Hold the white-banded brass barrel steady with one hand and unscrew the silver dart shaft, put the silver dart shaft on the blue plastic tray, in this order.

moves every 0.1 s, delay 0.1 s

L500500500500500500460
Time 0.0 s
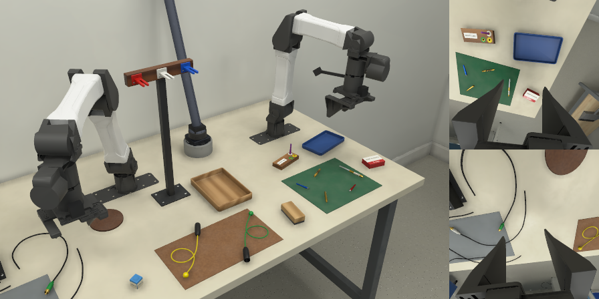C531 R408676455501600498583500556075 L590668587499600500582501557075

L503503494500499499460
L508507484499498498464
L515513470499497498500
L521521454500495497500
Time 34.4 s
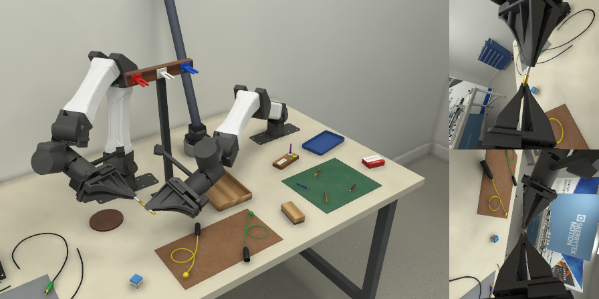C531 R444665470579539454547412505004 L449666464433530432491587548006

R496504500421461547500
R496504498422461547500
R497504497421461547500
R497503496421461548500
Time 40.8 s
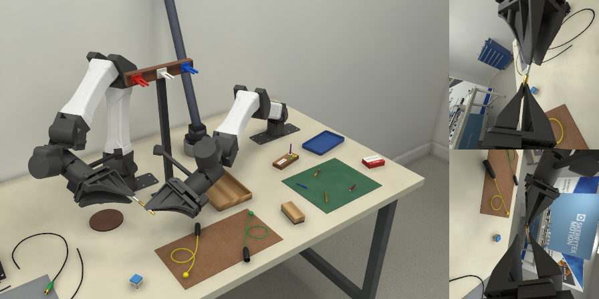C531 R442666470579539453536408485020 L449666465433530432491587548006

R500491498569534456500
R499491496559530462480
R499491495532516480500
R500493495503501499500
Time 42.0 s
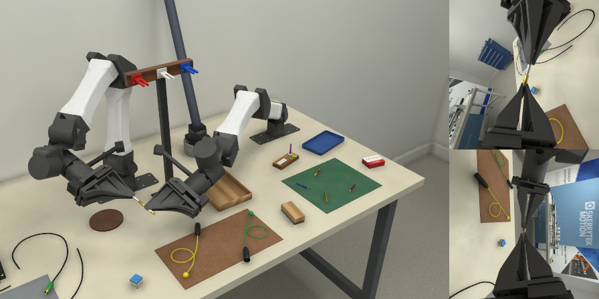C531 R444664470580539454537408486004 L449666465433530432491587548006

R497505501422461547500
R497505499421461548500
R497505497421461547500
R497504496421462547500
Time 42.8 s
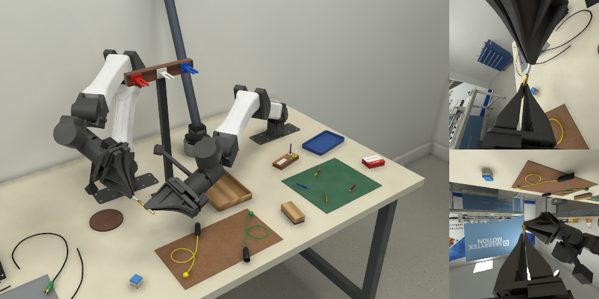C531 R443666471578539452542524587004 L448666465432530433492588547006

R498498496467483521500
R500496495499498502516
R501495496529512482500
R502493498550522468500
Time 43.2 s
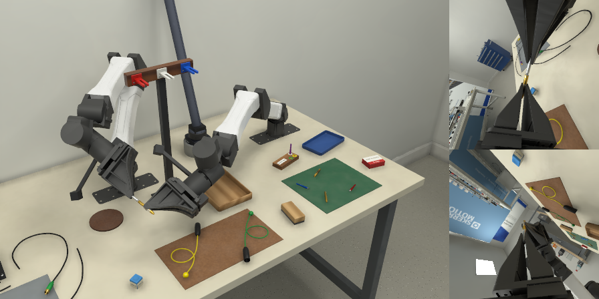C531 R442666471579539452513565575015 L448666465432530433492588548006

R502492500563529460500
R504494504571533455500
R504494505574535453500
R504492504576537453500
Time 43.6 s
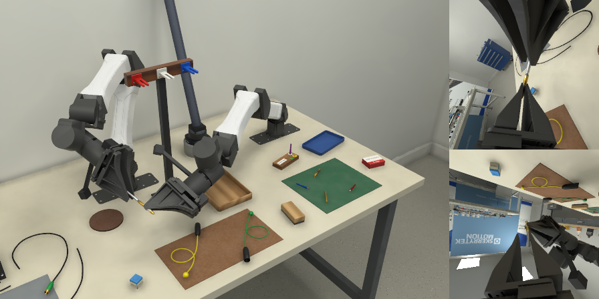C531 R442666469579539453543518588020 L448666465432530433491587548006

R504490503576537453500
R503490501576537453500
R503493501577537452500
R502496501577538452500
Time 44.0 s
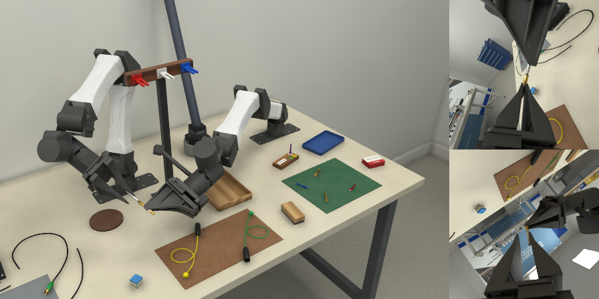C531 R442666470579539454561452563020 L448666465432530433491587548006

R501496500577538453500
R501496499577538453500
R502494499576537453500
R501491498574536454500
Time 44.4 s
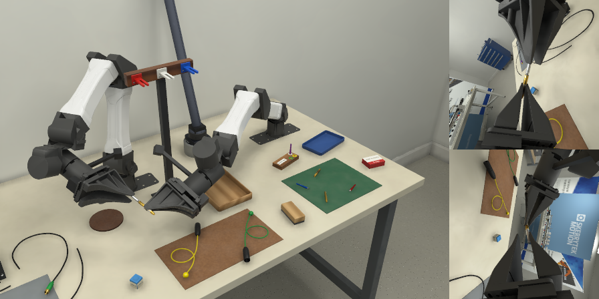C531 R442666470579539453541409495020 L448666465433530433491587548006

R500491497569534456500
R500492496559530462480
R500491495532516478500
R500492494502500498500
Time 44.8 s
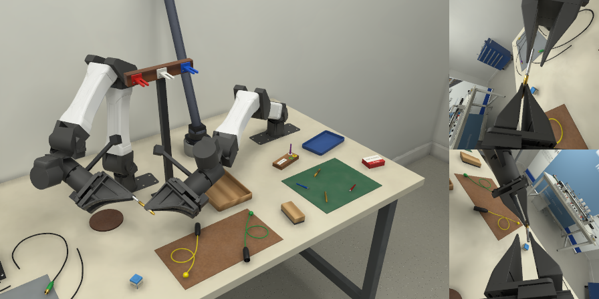C531 R442666471579539453489433426014 L448667465432531433491587548006

R500496496474486516500
R499498497453476530500
R499496498437470539500
R499495500428466544500
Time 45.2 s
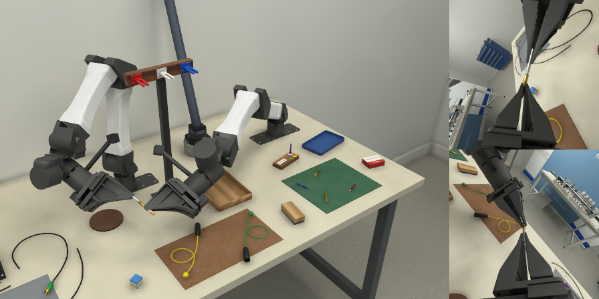C531 R443665470580539454488435425004 L448667465432531433491587549006

R498496500423464546500
R497497501420462547500
R496498501419461548500
R496499502420461548500
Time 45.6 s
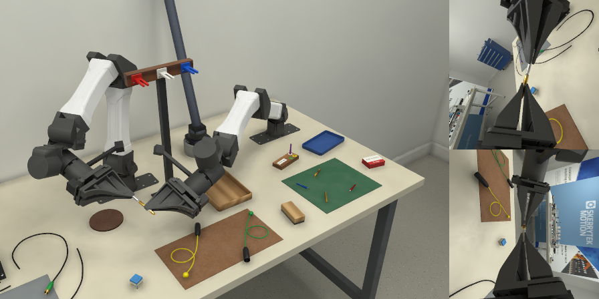C531 R443664470579540453537408486004 L448666465432530433491587548006

R495502504422461547500
R494505505424461546500
R494506506425461546500
R494506505426461546500
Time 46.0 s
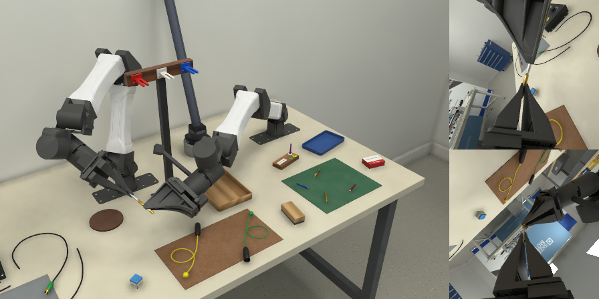C531 R443664471579539453562447558004 L448666465432529433491588548006

R493505505426462545500
R493503504427462544500
R495502504431464541500
R498501504438467536500
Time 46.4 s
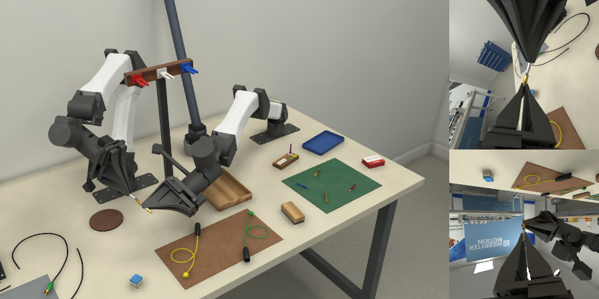C531 R441664473579539452543522588004 L447666466431530434492588548006

R501499503453474527500
hold
hold
hold
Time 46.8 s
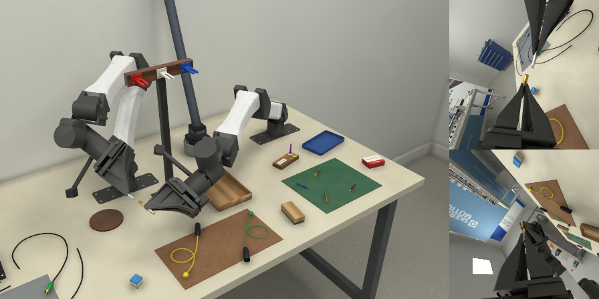C531 R440665473579539453508570571004 L448666465432530433491588547006

L512512491500499499500
L523512487498498498500
L541507492497496494500
R502502504501499498500 L558503502496494489500
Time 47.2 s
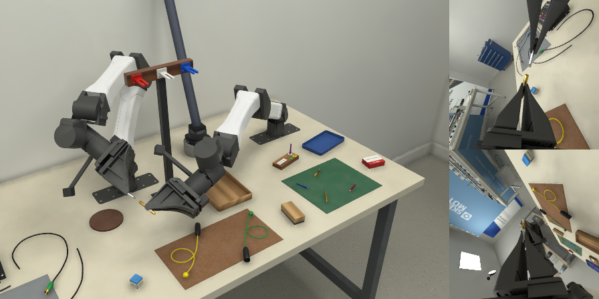C531 R440664472579539453502576565004 L449666464432530432491588547006

R502500503508503494500 L572505520499492482500
R502498502516506489500 L579491535497492477500
R503497502525511484500 L579474541493492474500
R503496501531514480500 L579471543493493472500
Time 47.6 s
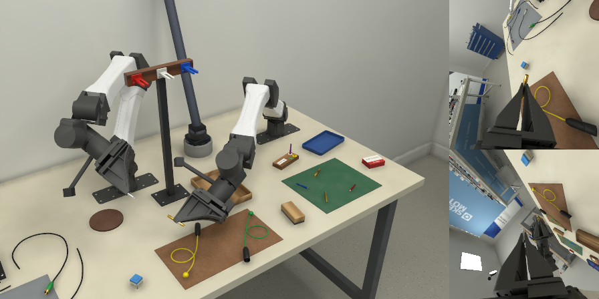C531 R440664473579539453504573568004 L468679468442545432501584555006

R502494500535517478500 L580482545496494470500
R501494500537518476500 L583501547502495469500
R501495500538519476500 L586518551509496468500
R501495501537518476500 L588526554513497467500
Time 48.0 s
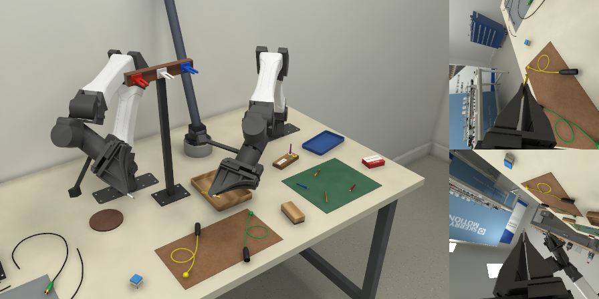C531 R440664473579539454524550583004 L490669480458551425517586549006

R502495501535517477500 L588525557516498468500
R502494501533516478500 L586520560517500470500
R502494500530515480500 L584516562518502472500
R502493499527514481500 L584514563519504473500
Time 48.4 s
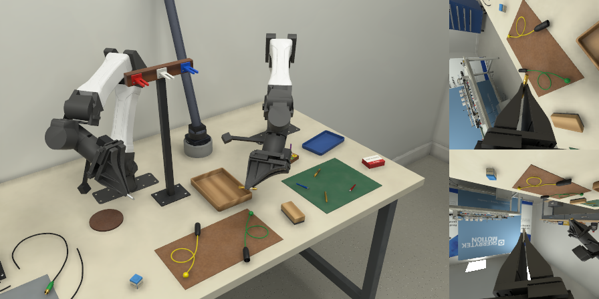C531 R439665472579539453544515588004 L514675493478568430535572559006

R502492497524513483500 L584510561520506475500
R501492494521512484500 L583508560521507477500
R501492492518511486500 L582514561524509480500
R501492492515510487500 L581517561526511482500
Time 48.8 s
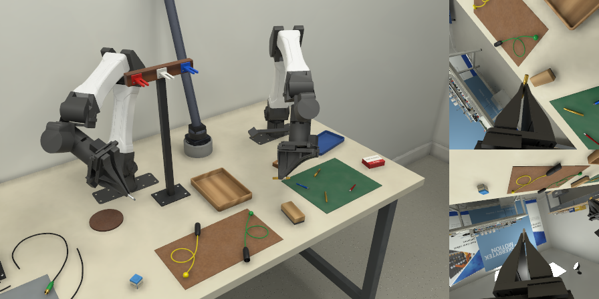C531 R440665473579540454555486582004 L538677507494581442549553569006

R502492493513508488500 L581513560526513485500
R503492494512507490500 L579513561526514488500
R503494494510505491500 L578514562528516491500
R503494495508504493500 L577516564528516494500
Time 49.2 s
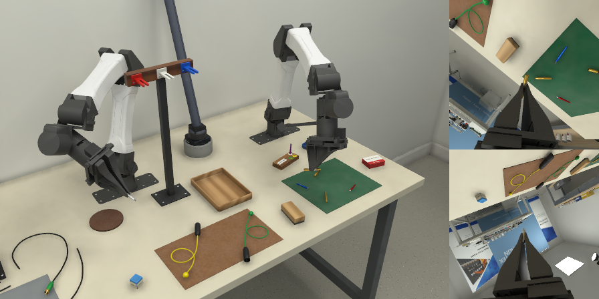C531 R440665472579539453559469574004 L563680522504591459559531575006

R502493495505503495500 L573515563528517496500
L569513560526518499500
R501493495 L562513555524518501500
L556516551522517503500
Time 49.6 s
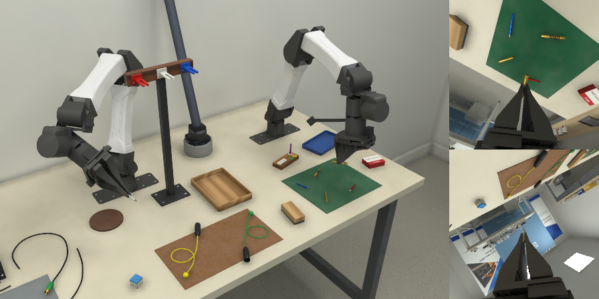C531 R441665472579539453560460569004 L586684537506598480567511574006

L544526544519515504500
L533537537516513504500
L520544526
L511546516507508502500
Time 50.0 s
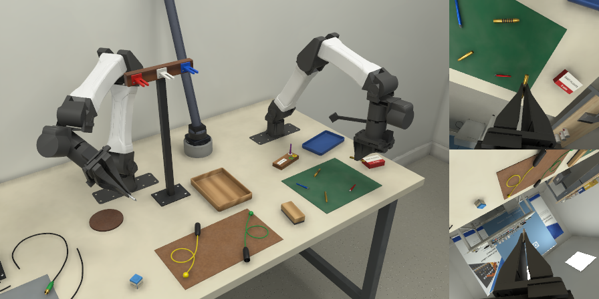C531 R441665472579539453560459568004 L600689548503600495573501568006

L504545509
L503540504
L504534500
L505528498
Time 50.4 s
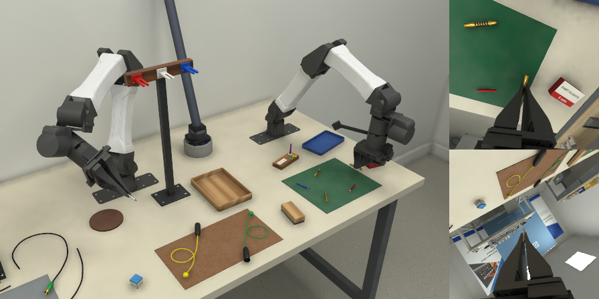C531 R441665472579539453560459568004 L602701554499600503577499563006

L504522498
hold
hold
L502512500501501500512
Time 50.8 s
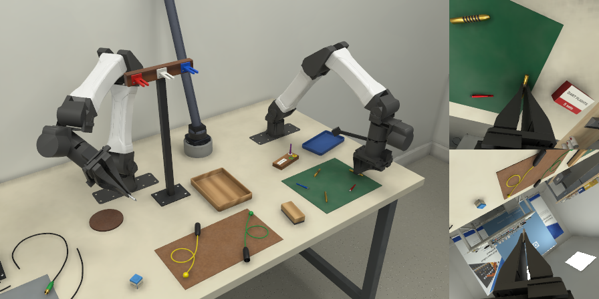C531 R441665472579539453560459568004 L603705553500600502578499563006

L502510500
L504509501502501499500
L505506502
L507490501501501497500
L509471500499501496500
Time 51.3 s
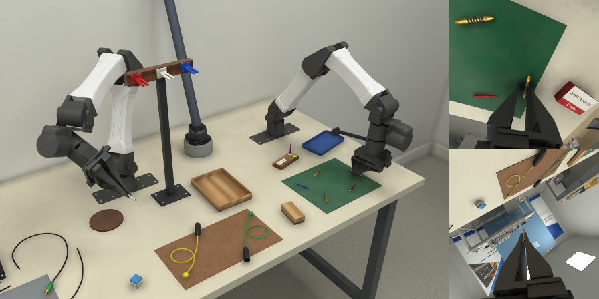C531 R441665472579539453560459568004 L602705553499600501578500562018

L506451499499500496500
L499435496497499496500
L479434488493496497500
L455441479489493497500
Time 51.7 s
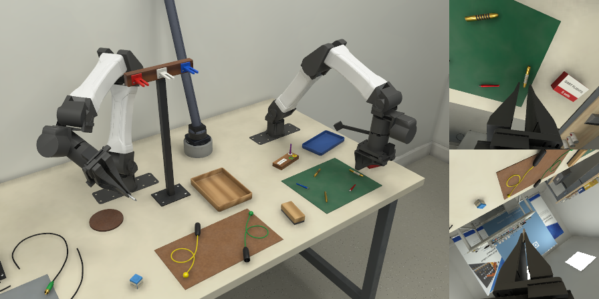C531 R441665472579539453560459568004 L604696551501600500578499562018

L434456469486490499500
L420472460483489500523
L416486456482487503500
L420493452479484504500
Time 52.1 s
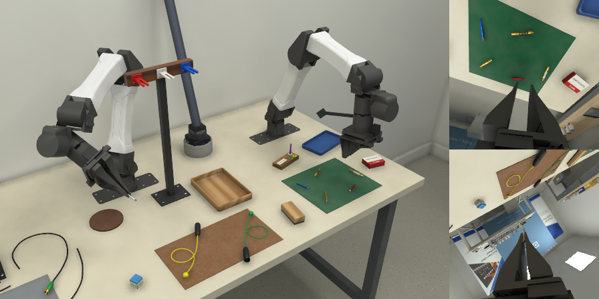C531 R441665472579539453560459568004 L590683544505599489576503564024

L425492447477483505500
L426489443475483506500
L425486441474484508500
L424486440474484511500
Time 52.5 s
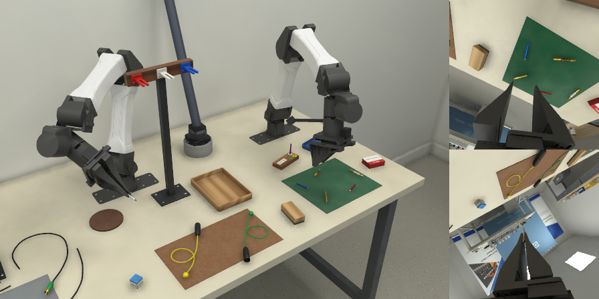C531 R441665472579539453560459568004 L564683531504596473569517570041

L422492441476485514500
L422498442478486516500
L422498442479487518500
L421495442479489520500
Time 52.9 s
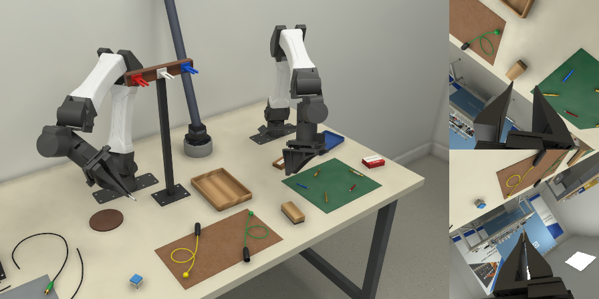C531 R441665472579539453560459568004 L541682517498589455561537571041

L421489438479490522500
L420486435479492524500
L419485436481493526500
L418482436481495528500
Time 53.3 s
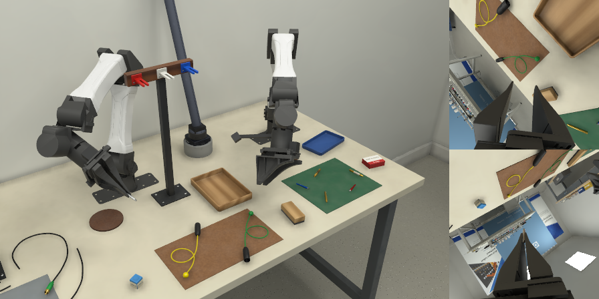C531 R441665472579539453560459568004 L519680502487579440548557566041

L417478437482497530500
L417478440483498531500
L419480444486500531500
L421482448488502531500
